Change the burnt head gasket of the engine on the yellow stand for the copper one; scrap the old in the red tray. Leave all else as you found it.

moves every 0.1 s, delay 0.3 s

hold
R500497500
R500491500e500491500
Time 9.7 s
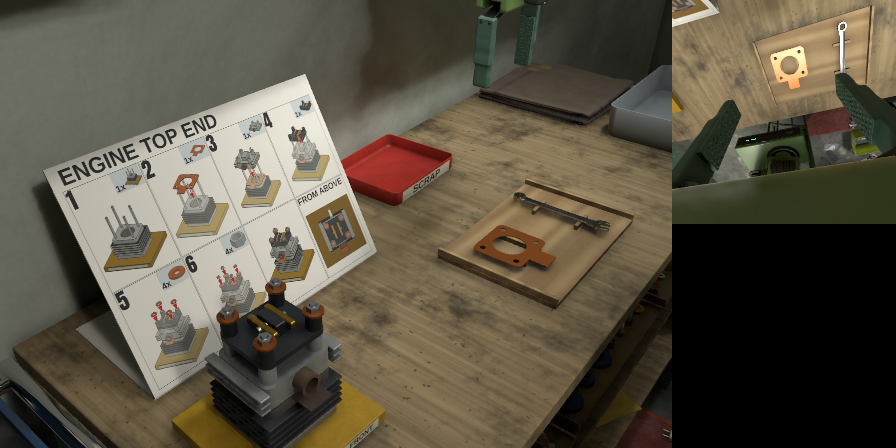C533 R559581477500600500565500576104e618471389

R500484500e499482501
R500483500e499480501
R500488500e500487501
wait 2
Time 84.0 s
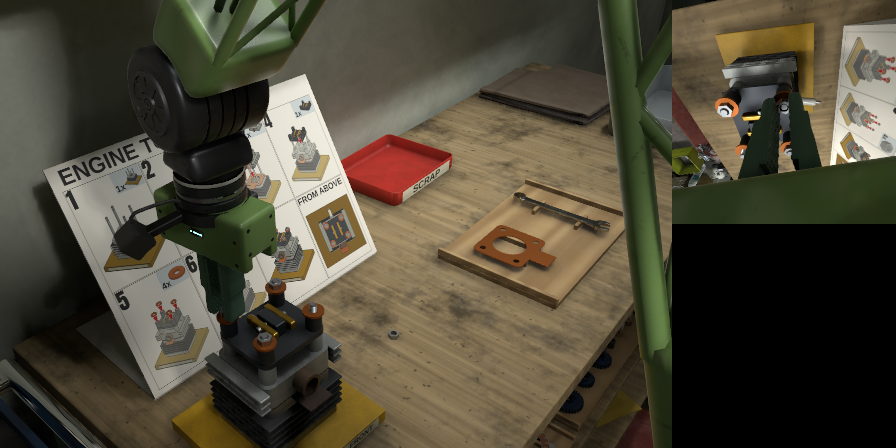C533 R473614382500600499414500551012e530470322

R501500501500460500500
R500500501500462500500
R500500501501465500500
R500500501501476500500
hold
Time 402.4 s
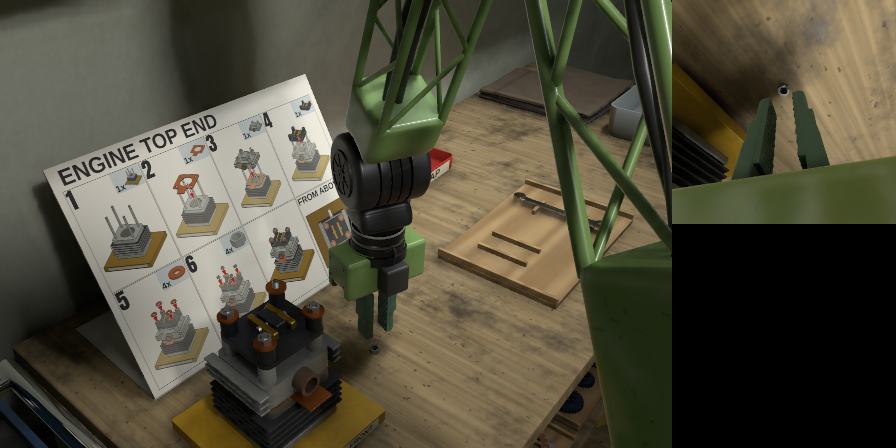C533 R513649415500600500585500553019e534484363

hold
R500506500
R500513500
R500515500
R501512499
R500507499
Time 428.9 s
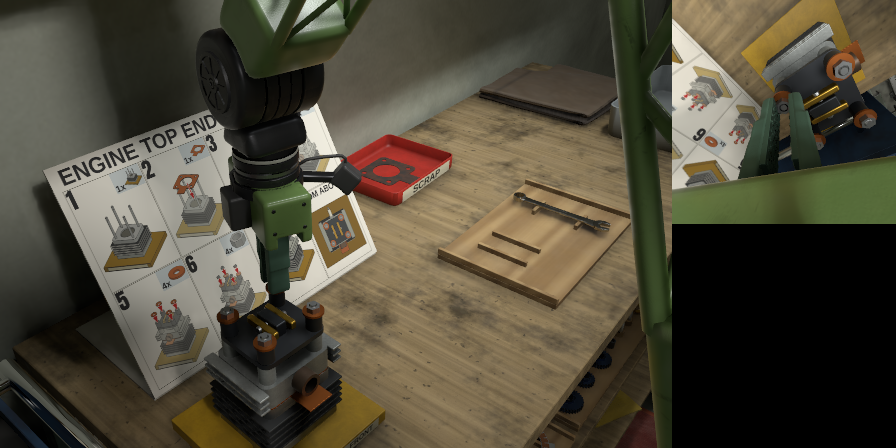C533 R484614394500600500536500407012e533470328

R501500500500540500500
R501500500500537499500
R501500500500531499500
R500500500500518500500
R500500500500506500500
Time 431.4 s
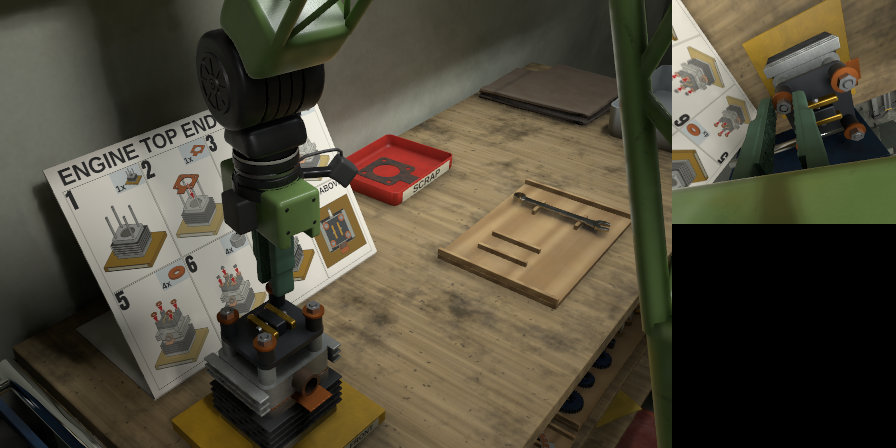C533 R484614395500600500567500425019e533470328

R500500500500459500500
R500500500500460500500
R500500500500460500500
R500500500500460500500
R500500500500460500500
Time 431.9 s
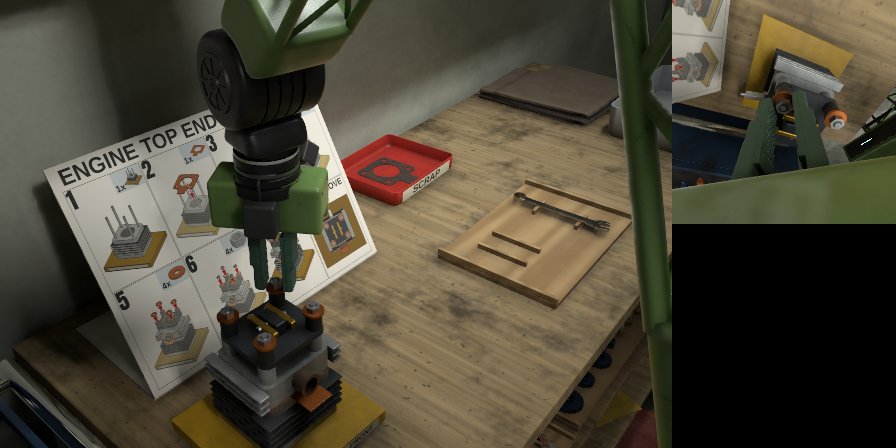C533 R484614395500600500600500493019e534470328

R500500500500460500500
R500500500500460500500
R500500500500460499500
R500500500500460499500
R500500500500459500500
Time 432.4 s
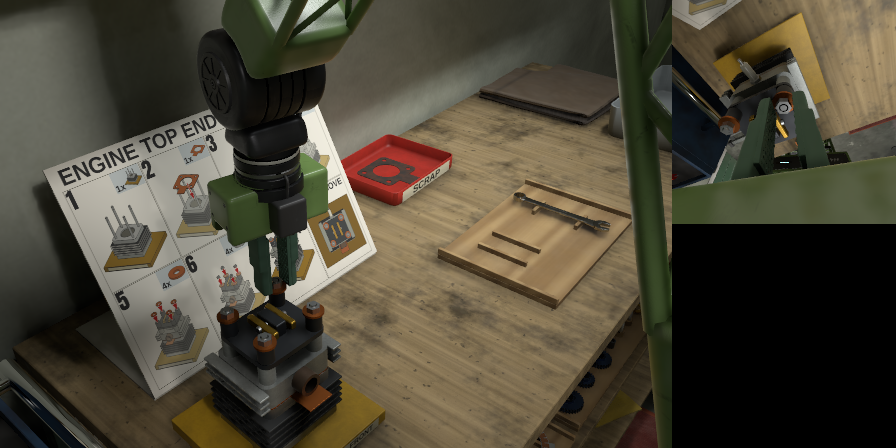C533 R484614394500600500577500564019e534470328

R500500500500459500500
R500500500500460500500
R500500500500460500500
R500500500500460500500
R500500500500460500500
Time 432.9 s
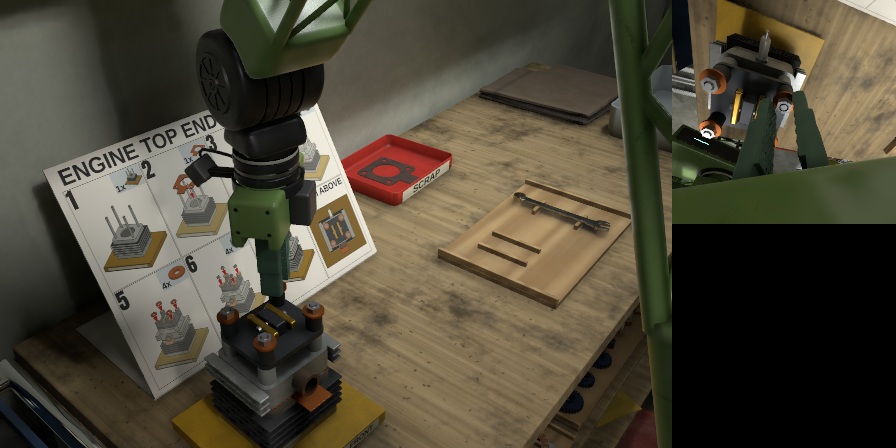C533 R484614394500600500510500599019e533470328

R500500500500460500500
R500500500500460500500
R500500500500460500500
R500500500500460500500
R500500500500462500500
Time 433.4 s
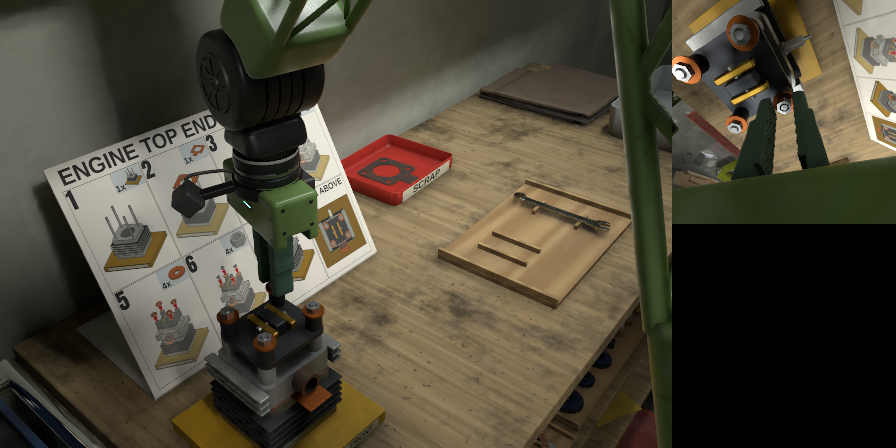C533 R484614394500600500439500579019e533470328

R500500500500465500500
R500500500500476500500
R500500500500490500500
hold
R500500500500500500481
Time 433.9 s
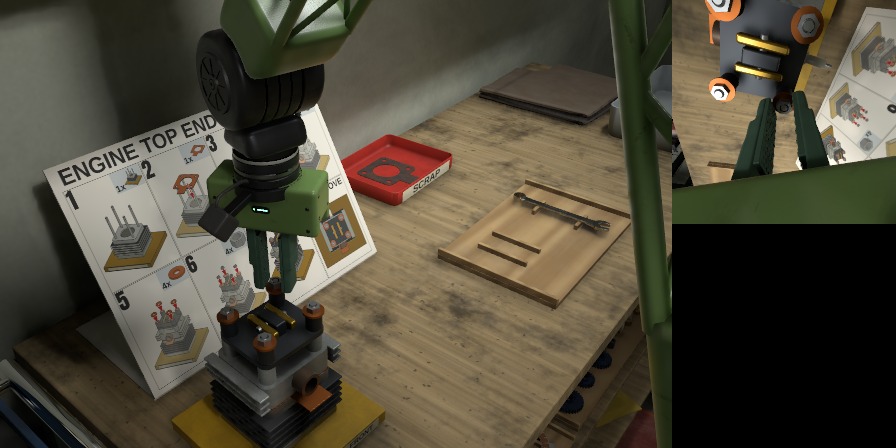C533 R484614394500600500402500521019e533470328

hold
hold
hold
R500500500500501500500
R500500500500513500500
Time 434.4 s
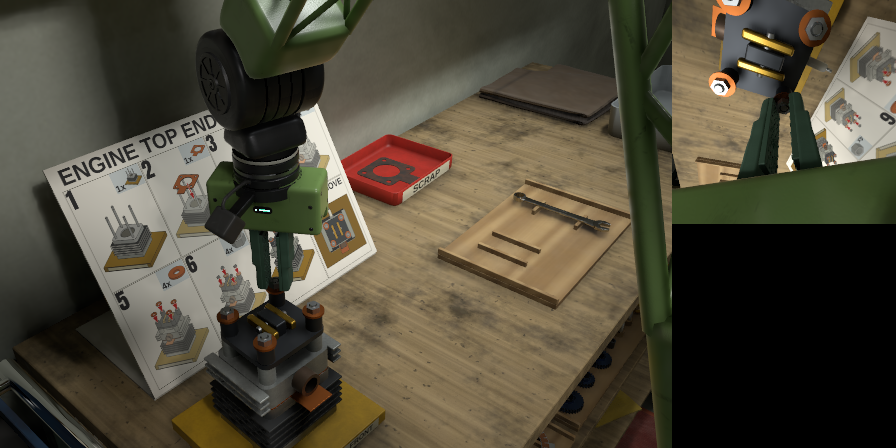C533 R484614395500600500401500516013e533470328

R500500500500529500500
R500500500500538500500
R500500500500540500500
R500500500500540500500
R500500500500540500500
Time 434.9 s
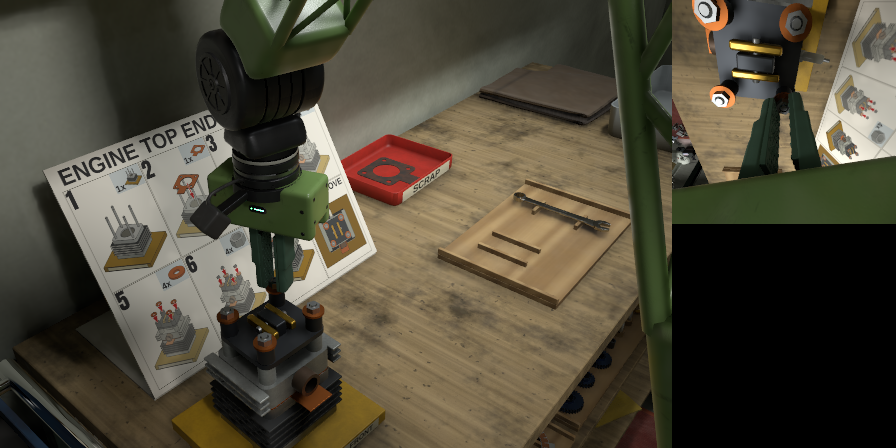C533 R484614395500600500410500544012e533470328

R500500500500540500500
R500500500500540500500
R500500500500540500500
R500500500500540500500
R500500500500540500500
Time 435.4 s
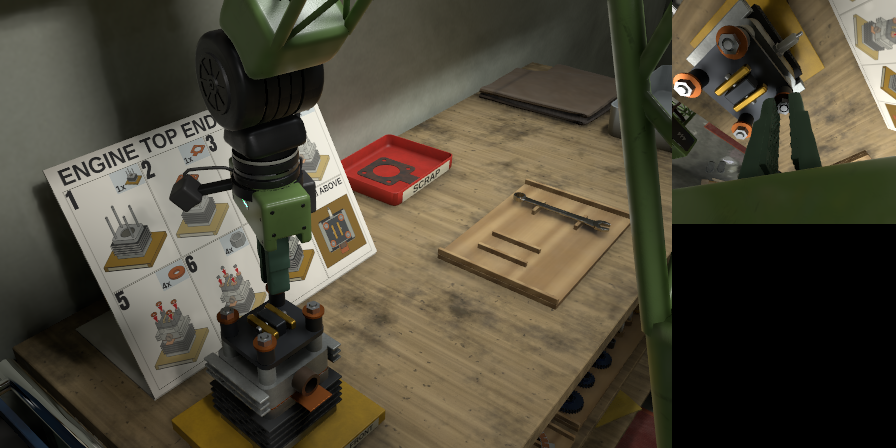C533 R484614395500600500466500594012e533470328

R500500500500540500500
R500500500500541500500
R500500500500541500500
R500500500500540500500
R500500500500540500500
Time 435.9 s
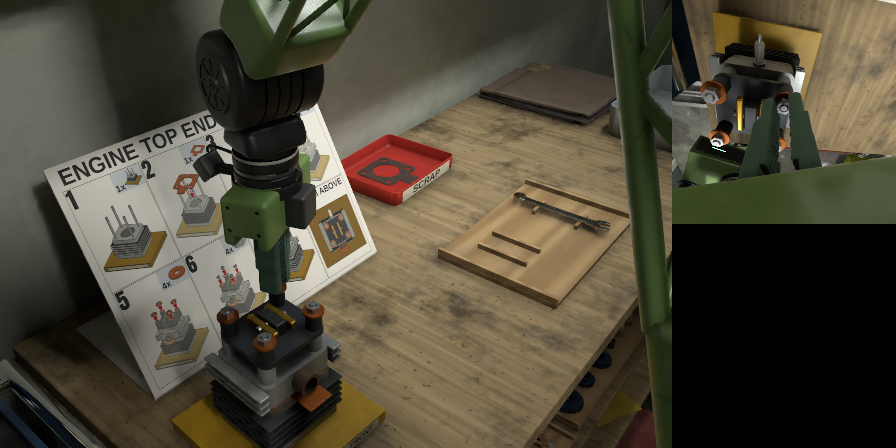C533 R484614395500600500540500592012e533470328

R500500500500540500500
R500500500500540500500
R500500500500540500500
R500500500500540500500
R500500500500541500500
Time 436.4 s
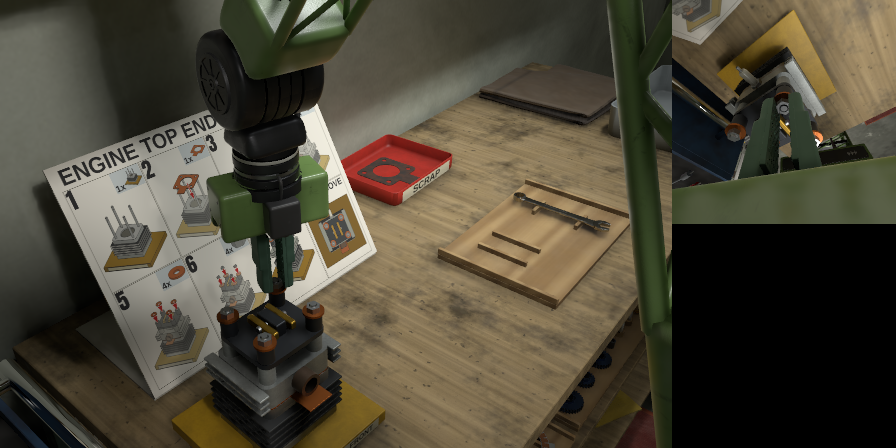C533 R484614395500600500593500538012e533470328

R500500500500541500500
R500500500500540500500
R500500500500540500500
R500500500500540500500
R500500500500540500500
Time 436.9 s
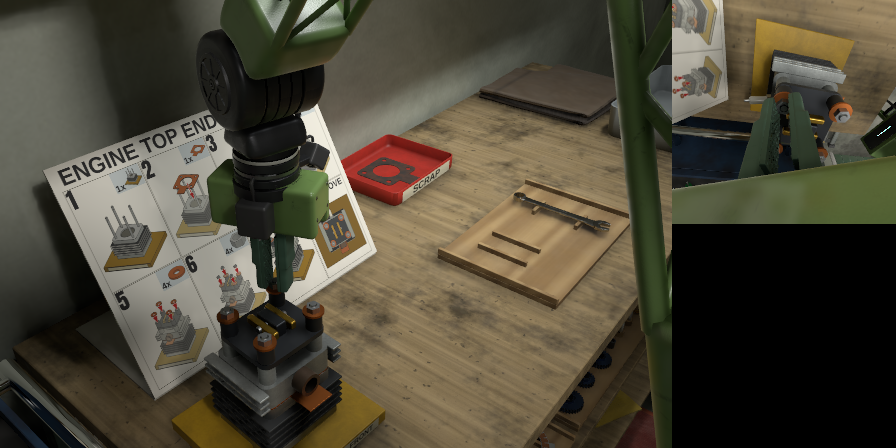C533 R484614395500600500593500462012e533470328

R500500500500540500500
R500500500500540500500
R500500500500541500500
R500500500500541500500
R500500500500540500500
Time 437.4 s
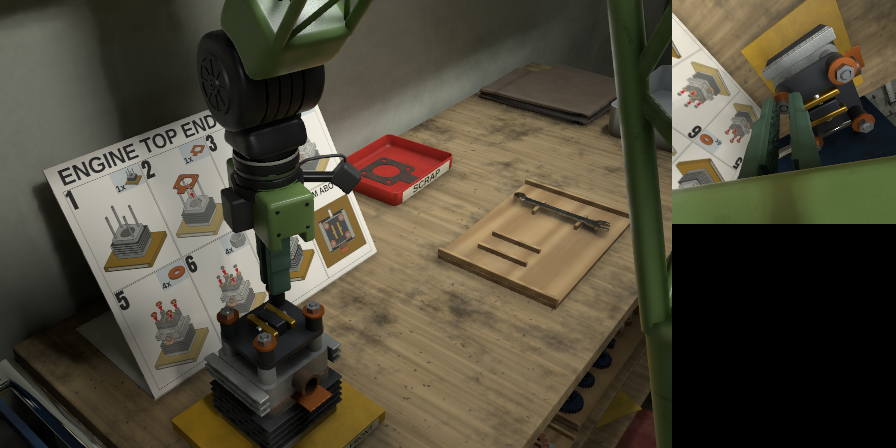C533 R484614395500600500541500409012e533470328

R500500500500540500500
R500500500500539500500
R500500500500536500500
R500500500500529500500
R500499500500516500500
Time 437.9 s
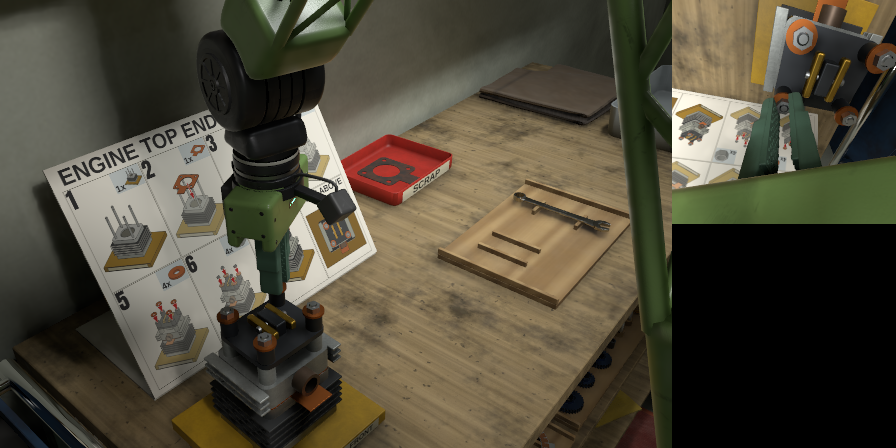C533 R484614395500600500466500406012e533470328

hold
hold
hold
hold
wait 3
R500498500500500500510
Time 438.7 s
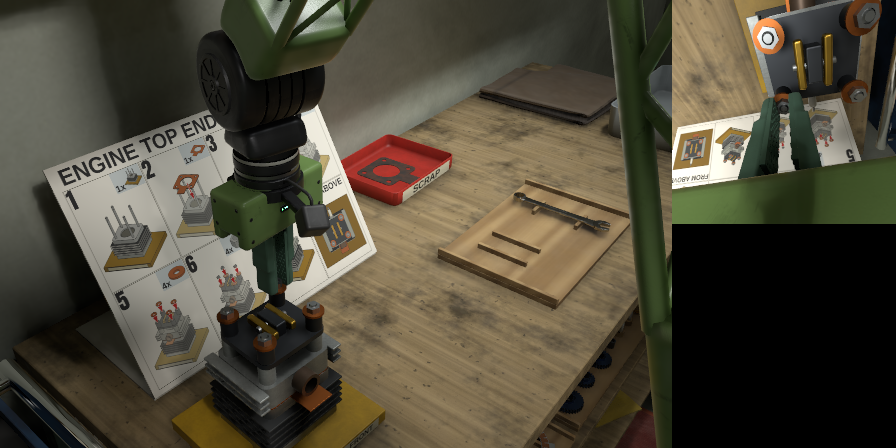C533 R484614395500600500436500423012e533470328

R500498500500500500507
hold
hold
R500501500500493500500
R500501500500478500500
R500500500500465500500
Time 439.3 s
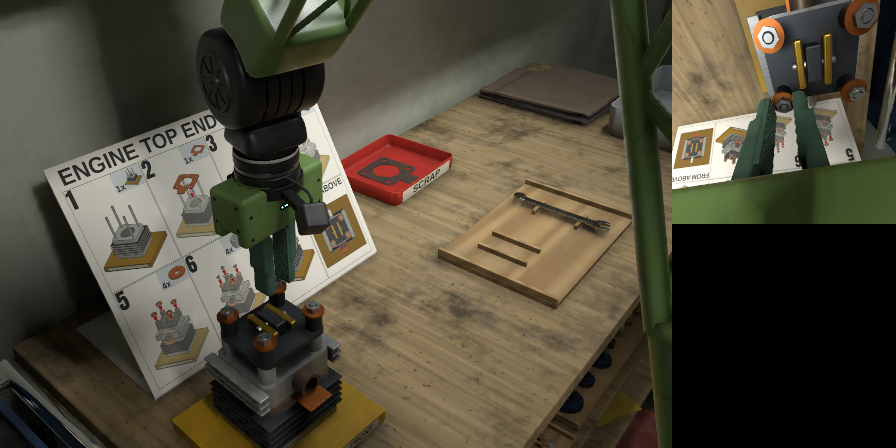C533 R484614395500600500436500423019e534470328

R500500500500460500500
R500500500500460500500
R500500500500460500500
R500500500500460500500
R500500500500460500500
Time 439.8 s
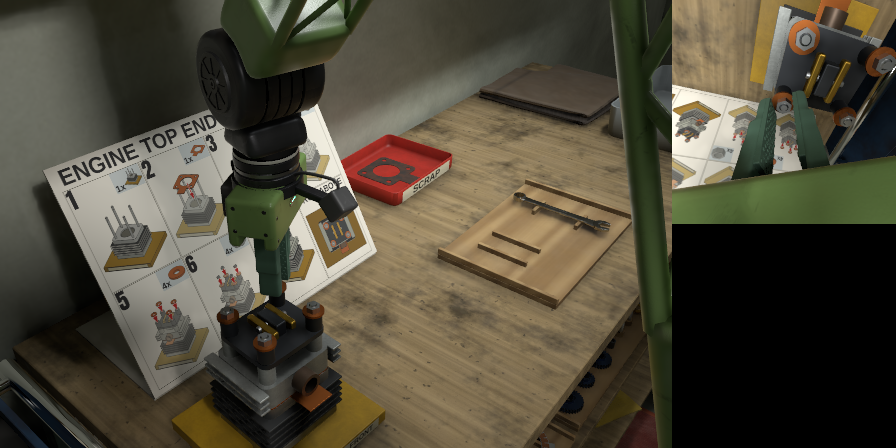C533 R484614395500600500484500401019e533470328

R500500500500459500500
R500500500500459500500
R500500500500460500500
R500500500500460500500
R500500500500460500500
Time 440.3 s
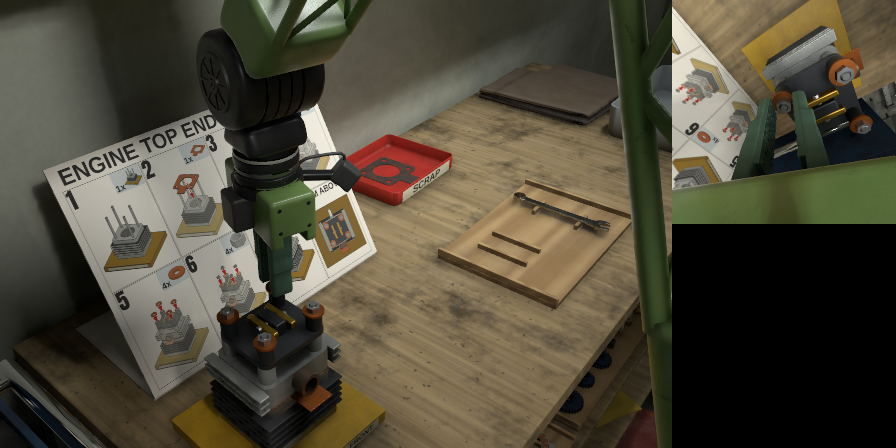C533 R484614394500600500557500418019e533470328

R500500500500460500500
R500500500500460500500
R500500500500460500500
R500500500500460500500
R500500500500459500500
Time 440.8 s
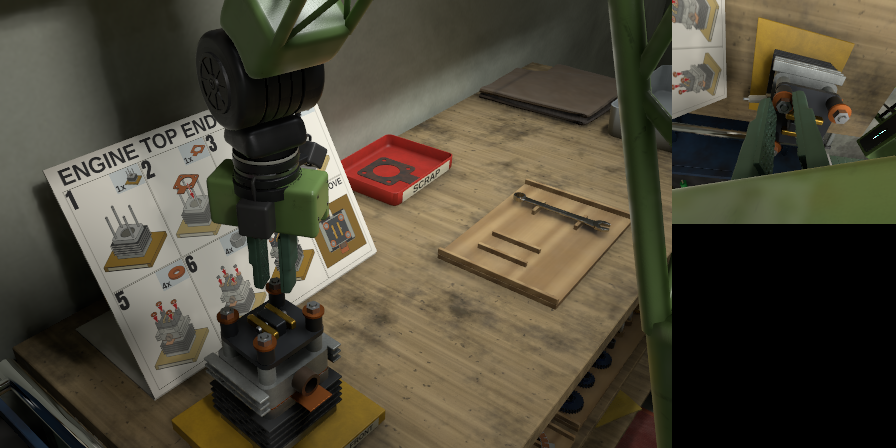C533 R484614394500600500598500481019e533470328

R500500500500459500500
R500500500500460500500
R500500500500460500500
R500500500500460500500
R500500500500460500500
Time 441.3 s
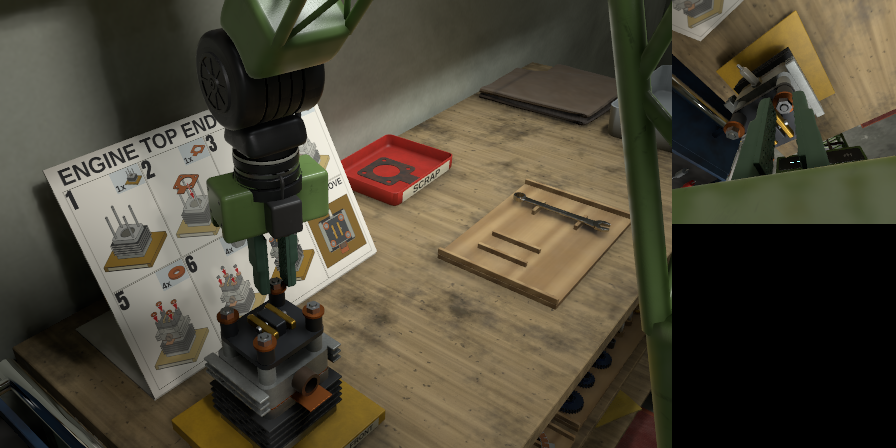C533 R484614395500600500584500555019e533470328

R501499500500460500500
R500500500500460500500
R500500500500460500500
R500500500500460500500
R500500500500459500500
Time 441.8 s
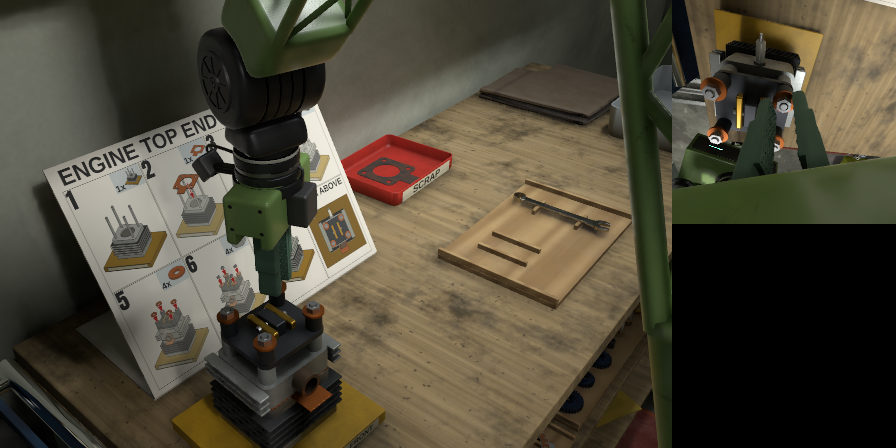C533 R484614395500600500523500597019e534470328

R500500500500459500500
R500500500500460500500
R500500500500460500500
R500500500500460500500
R500500500500460500500
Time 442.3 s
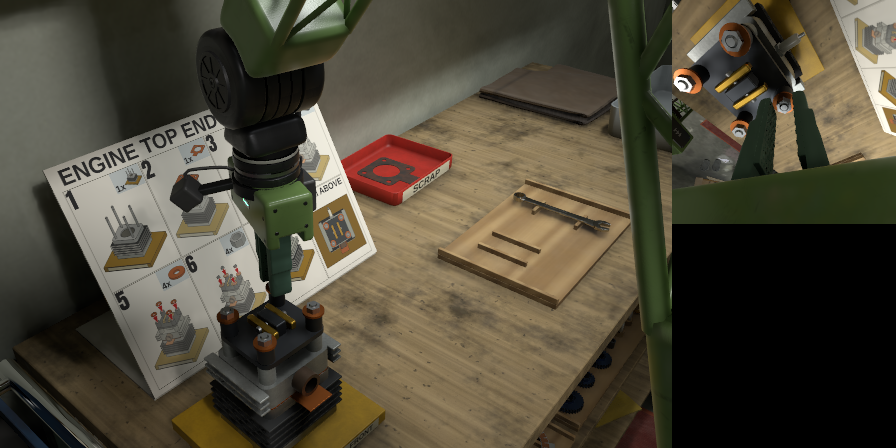C533 R484614394500600500448500586019e533470328

R500500500500462500500
R500500500500467500500
R500500500500479500500
hold
hold
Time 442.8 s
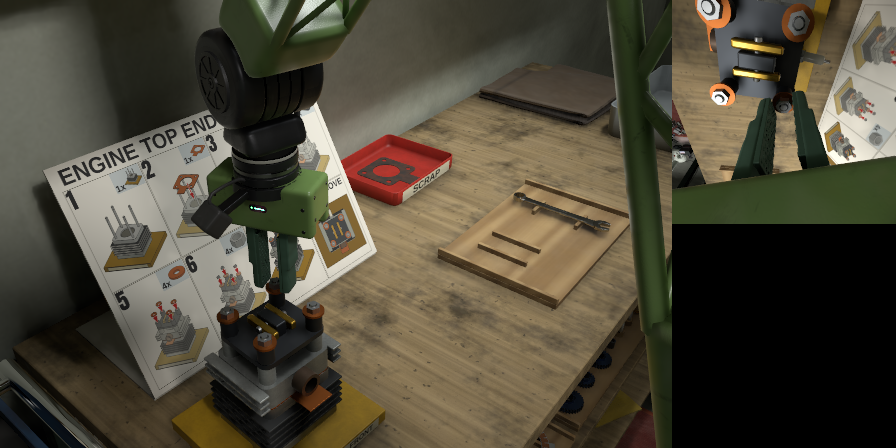C533 R484614395500600500404500529019e533470328

R500500500500500500481
hold
hold
hold
R500500500500502500500
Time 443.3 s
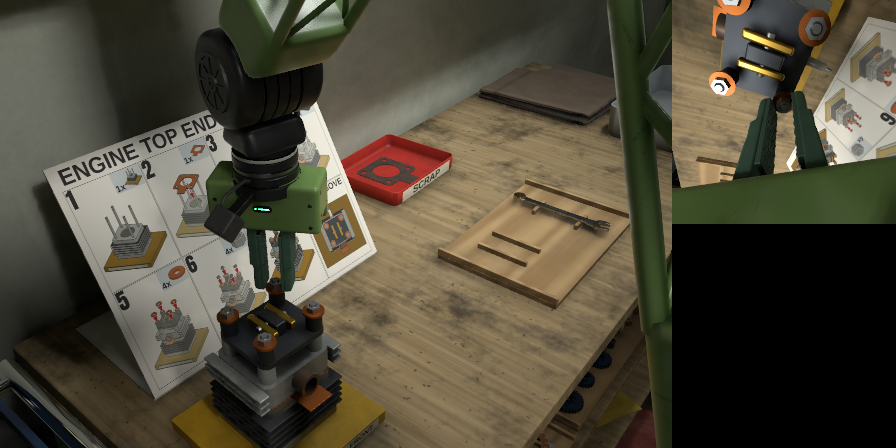C533 R484614395500600500401501516013e533470328

R500500500500516500500
R500500500500532500500
R500500500501539500500
R500500500501540500500
R500500500500540500500
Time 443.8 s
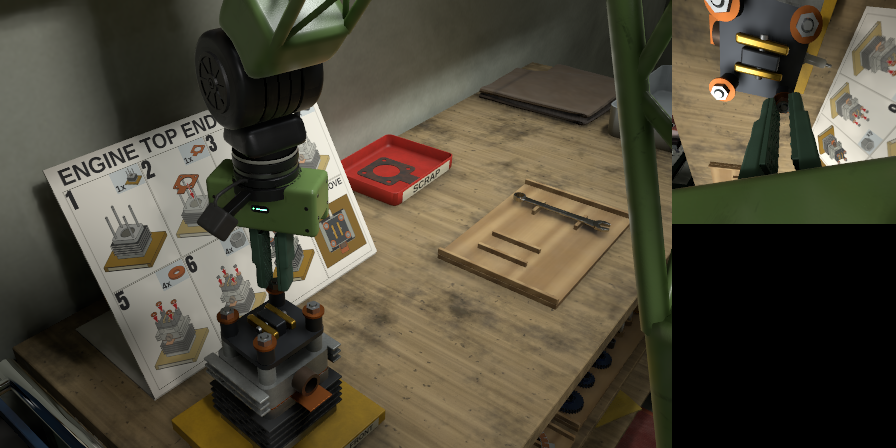C533 R484614395500600500405500533012e533470328

R500500500500540500500
R500500500500540500500
R500500500500540500500
R500500500500540500500
R500500500500541500500
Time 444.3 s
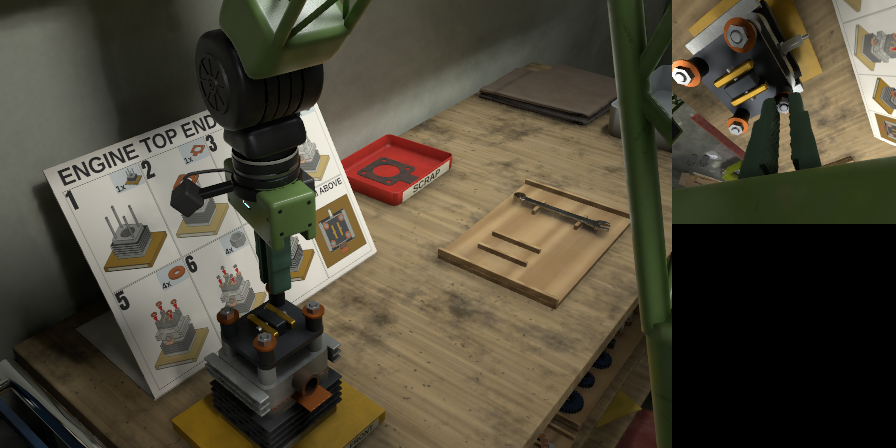C533 R484614395500600500454500589012e533470328

R500499500500541500500
R500499500500540500500
R500499500500540500500
R500499500500540500500
R500499500500540500500
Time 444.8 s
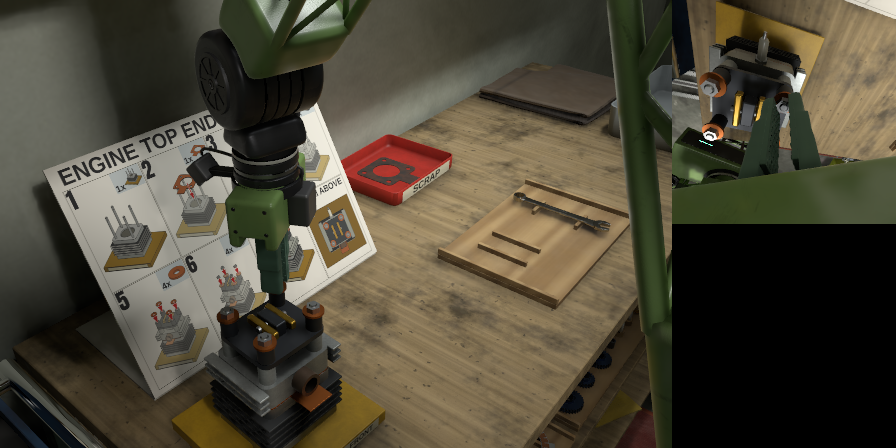C533 R484614394500600500529500596012e533470328

R500499500500540500500
R500499500501540500500
R500499500501541500500
R500499500500541500500
R500499500500540500500
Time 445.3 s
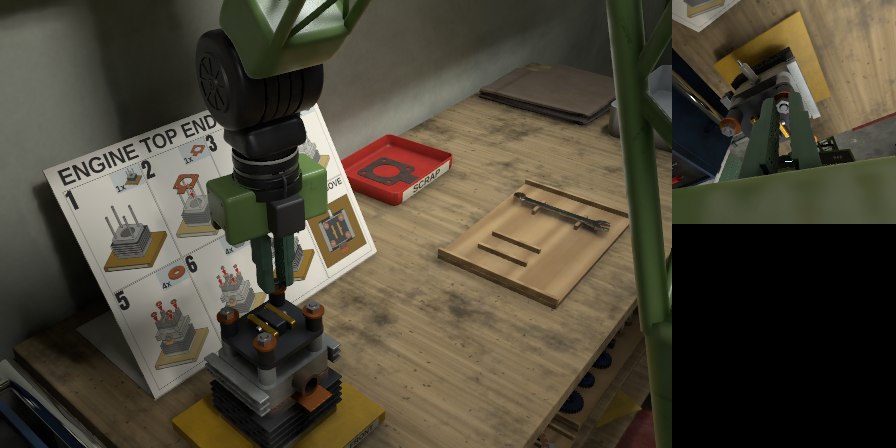C533 R484614394500600500587500549012e533470328

R500499500500540500500
R500499500500540500500
R500499500500540500500
R500499500500540500500
R500499500500540500500
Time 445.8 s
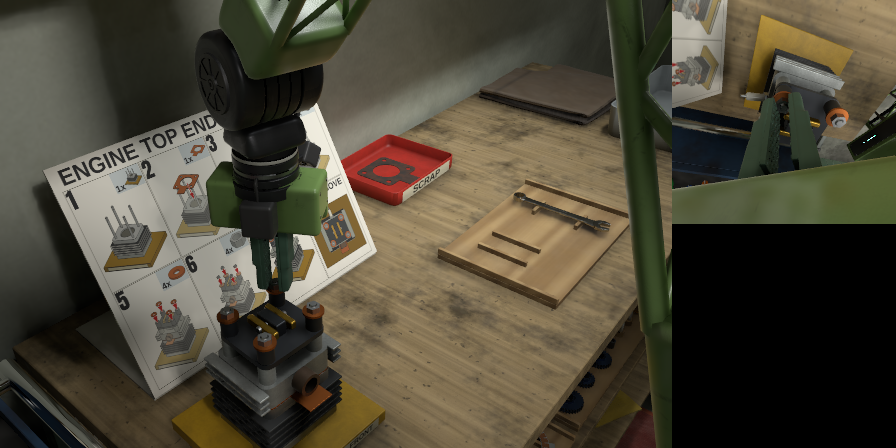C533 R484614394500600500597500474012e533470328

R500499500500541500500
R500499500501540500500
R500499500501533500500
R500499500500524500500
R501499500500514500500
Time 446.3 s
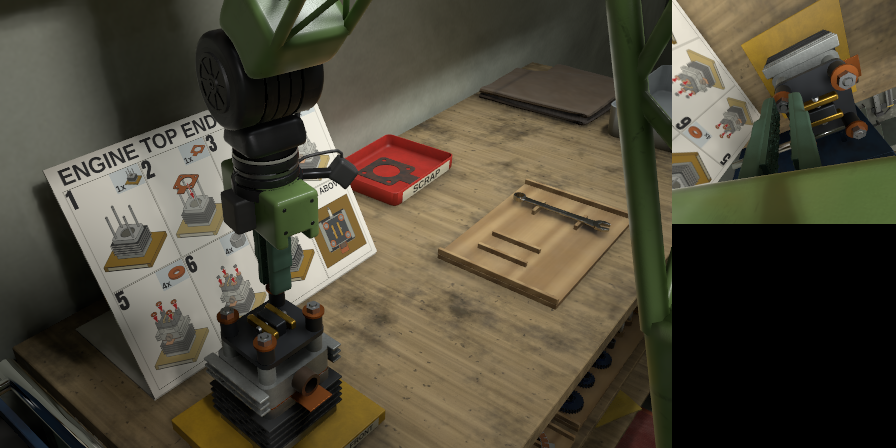C533 R484614394500600500552500415012e533470328

R500499500500506500500
hold
hold
R500499500500500500510
R500499500500500500509
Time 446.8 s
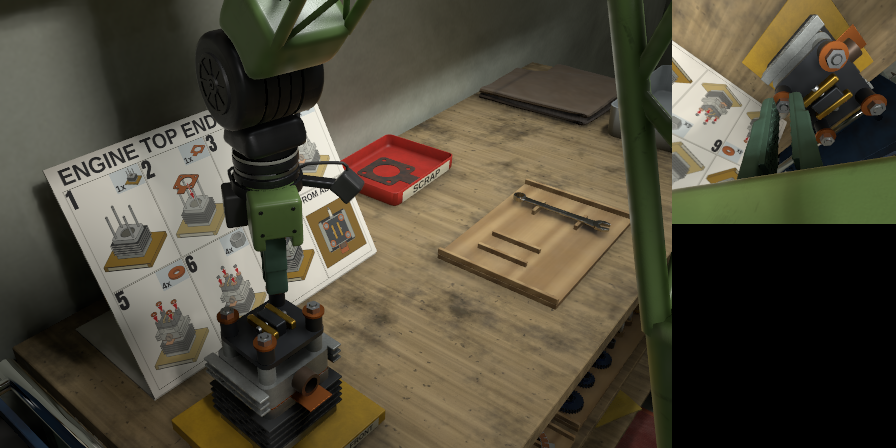C533 R484614395500600500524500403013e533470328

hold
hold
R500497500
R500489500
R502480498500496500540
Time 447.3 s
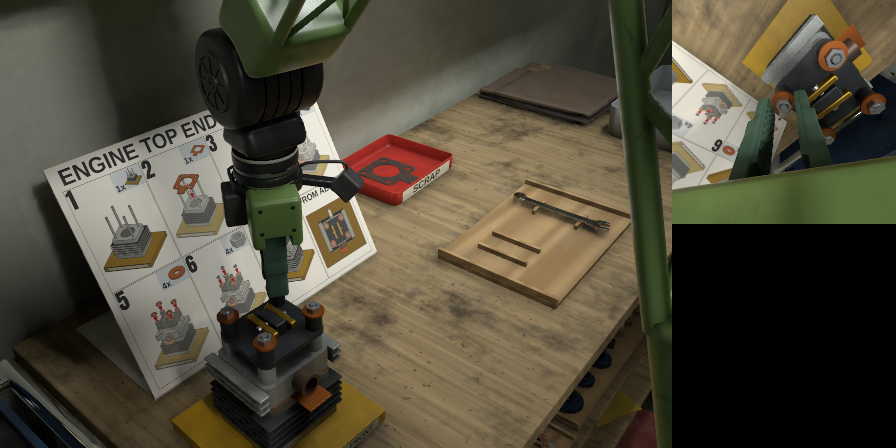C533 R484614395500600500524500403022e533470328

R504471493500488500540
R508467484500479500540
R514468472500471500537
R520472462500466500500
R523477457500464500500
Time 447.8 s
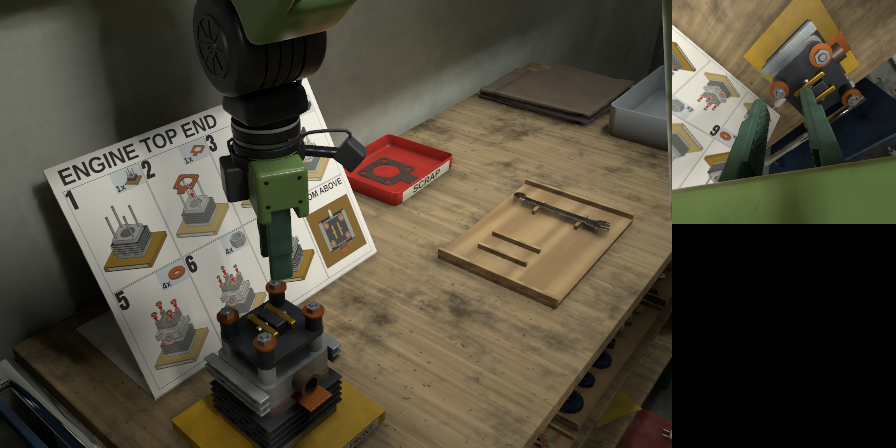C533 R485604392500600500536500407039e537468322

R523483457499465500500
R521488459499467500500
R518493466499473500500
R513499476500482499500
R507503487500489499500
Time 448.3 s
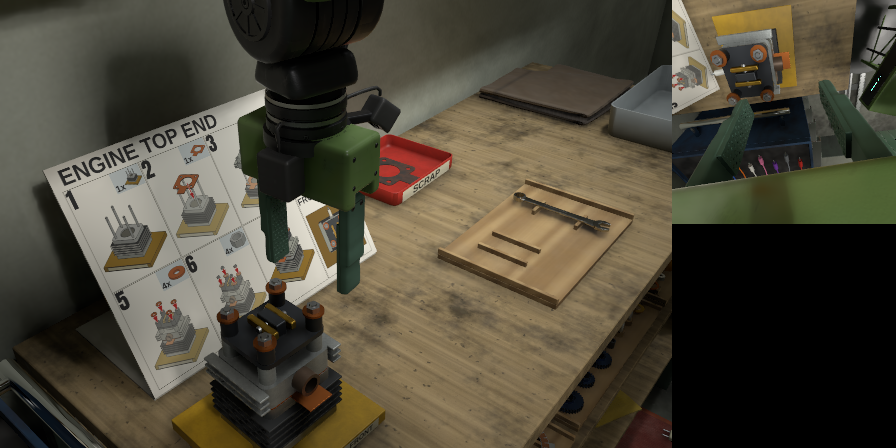C533 R496591371500600500585501447070e554462299

hold
R501500499499499500500
hold
R500500500
hold
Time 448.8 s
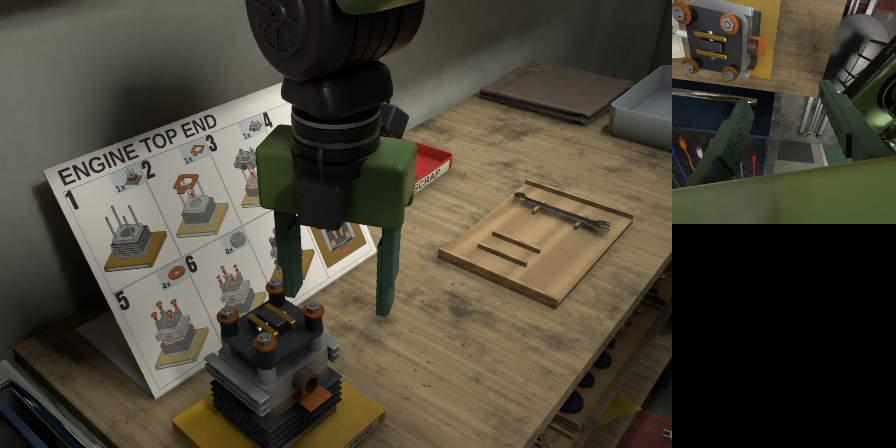C533 R501591362500600501595500470070e562461289

hold
R499501500
hold
R500501500
hold
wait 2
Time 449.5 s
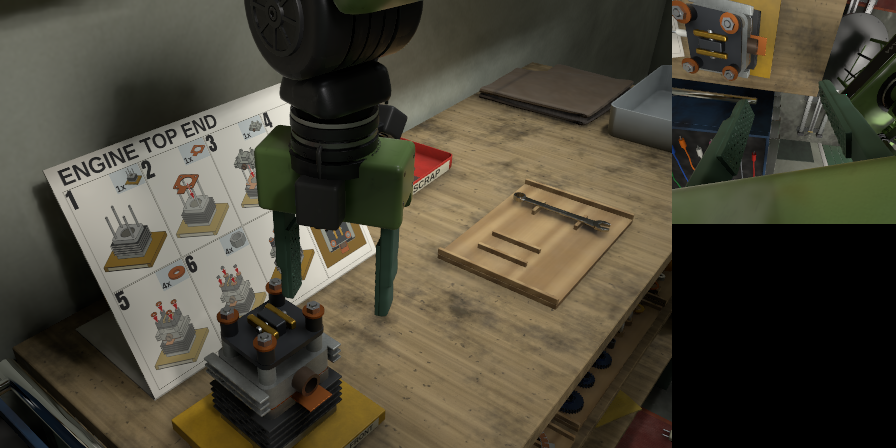C533 R501591362500600500595500470070e561461289

hold
hold
hold
hold
hold
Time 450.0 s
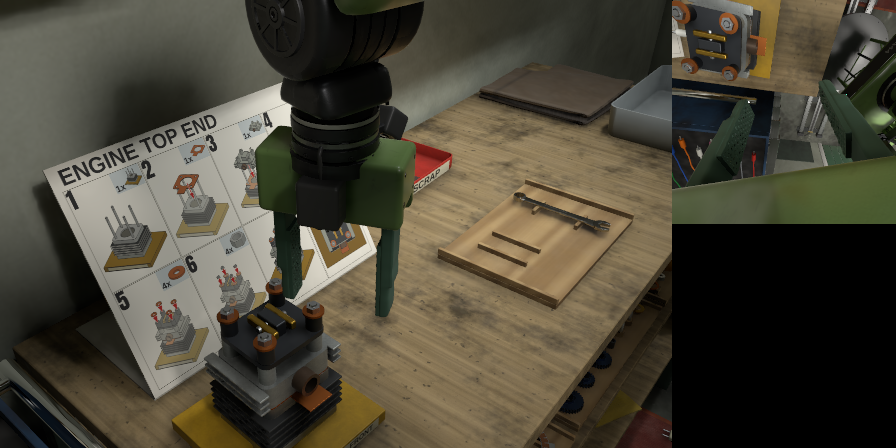C533 R501591362500600500595500470070e561461289

hold
hold
hold
hold
hold
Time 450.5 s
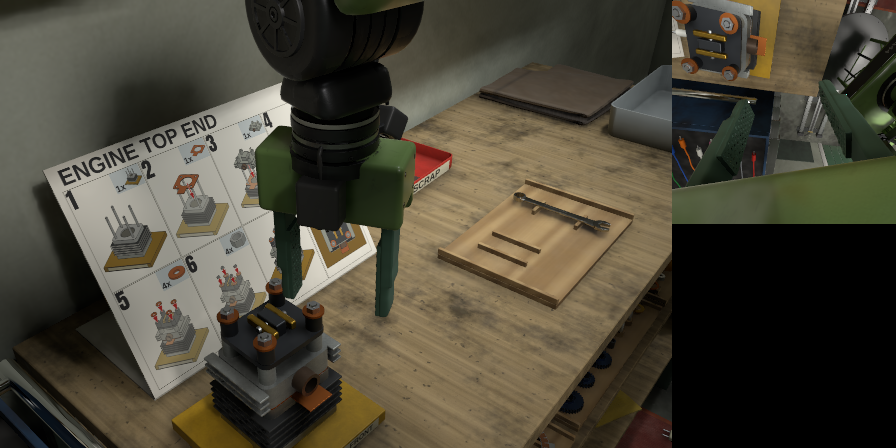C533 R501591362500600500595500470070e561461289

done
